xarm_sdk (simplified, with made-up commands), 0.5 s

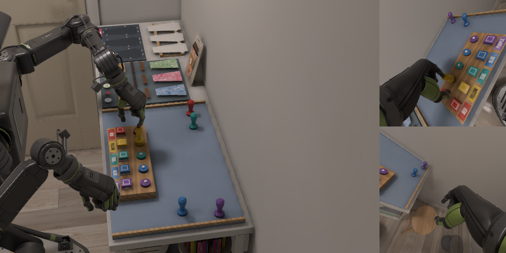R 324 -382 1029, 0 0 -100, 99 -13 0, 27, tips 15 18 124, 15 76 126, 6 43 74, -10 40 66, -22 39 59. L 435 82 931, -10 6 -99, -86 50 11, 26, tips 15 -18 124, 15 -75 125, 6 -43 74, -9 -40 64, -21 -39 59. Base. Camera 368 -1354 2046, 14 77 -62, 98 -17 1
right.set_servo_cartesian([324.2, -382.0, 1028.9, 179.8, 0.0, 82.3])
right.set_gripper_position(235)
right.move_thumb(15.0, 18.1, 124.5)
right.move_index(14.8, 75.9, 125.8)
right.move_middle(6.3, 43.3, 74.4)
right.move_ring(-9.9, 39.9, 65.8)
right.move_little(-21.6, 39.3, 59.3)
left.set_servo_cartesian([435.0, 82.1, 931.1, 173.6, 0.0, -120.4])
left.set_gripper_position(233)
left.move_thumb(14.8, -17.7, 124.3)
left.move_index(15.1, -75.0, 125.4)
left.move_middle(6.4, -43.1, 73.6)
left.move_ring(-9.5, -39.6, 64.3)
left.move_little(-21.1, -38.9, 59.3)
base.move(0.0, 0.0, 0.0)

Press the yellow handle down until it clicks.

right.set_servo_cartesian([322.8, -381.8, 1029.5, 179.7, 0.1, 82.3])
right.set_gripper_position(234)
right.move_thumb(15.1, 18.1, 124.5)
right.move_index(15.6, 76.1, 125.8)
right.move_middle(6.3, 43.2, 73.8)
right.move_ring(-9.9, 39.9, 65.9)
right.move_little(-21.5, 39.6, 59.0)
left.set_servo_cartesian([431.8, 83.0, 907.2, 173.3, 0.0, -120.3])
left.set_gripper_position(239)
left.move_thumb(15.0, -17.3, 124.3)
left.move_index(15.1, -75.9, 125.6)
left.move_middle(6.4, -43.2, 73.6)
left.move_ring(-9.5, -40.6, 65.6)
left.move_little(-20.9, -39.0, 59.1)
base.move(-0.1, 0.0, 0.0)
